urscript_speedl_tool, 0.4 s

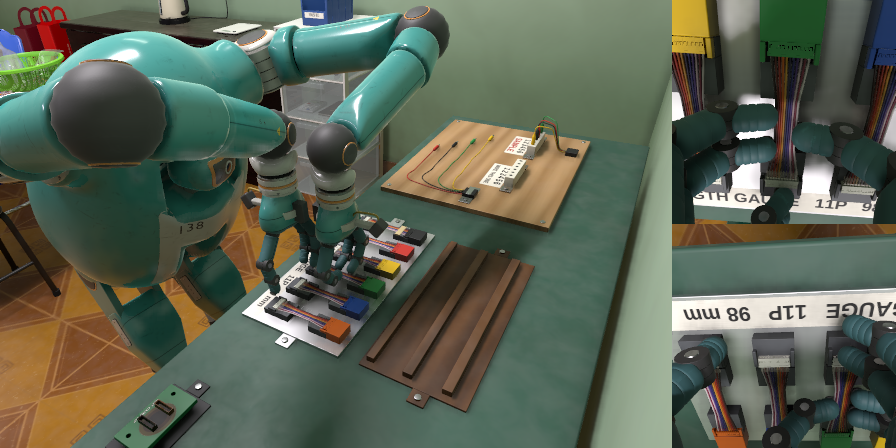R -94 504 655, 5 100 -8, 54 4 84, 76, tips 0 -47 146, 12 46 147, -12 45 147. L -12 521 659, 3 100 3, -53 4 -85, 8, tips 0 13 129, 12 -12 130, -12 -12 131. Base. Camera 532, -2 54 84, 100 4 0

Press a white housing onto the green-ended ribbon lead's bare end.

speedl(in_tool([-0.009, 0.000, 0.001, 0.00, 0.00, 0.00]), a=5) # right
rq_move(94) # right
set_thumb([0.000, 0.000, 0.000]) # right
set_index([0.000, 0.000, 0.000]) # right
set_middle([0.000, 0.013, -0.002]) # right
speedl(in_tool([0.000, 0.000, 0.000, 0.00, 0.00, 0.00]), a=5) # left
rq_move(255) # left
set_thumb([0.000, 0.000, 0.000]) # left
set_index([0.000, 0.000, 0.000]) # left
set_middle([0.000, 0.000, 0.000]) # left
set_base([0.000, 0.000, 0.000])
